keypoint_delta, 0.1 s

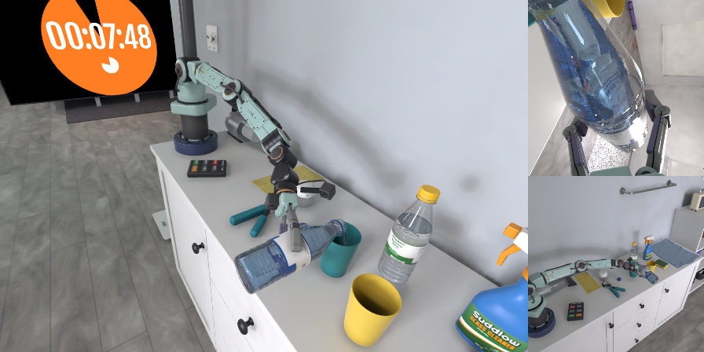R 60 339 313, 3 41 -91, 16 -90 -40, 61. Camera 457, 3 52 85, 100 -5 0

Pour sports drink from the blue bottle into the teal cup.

R500498500501489496499507504
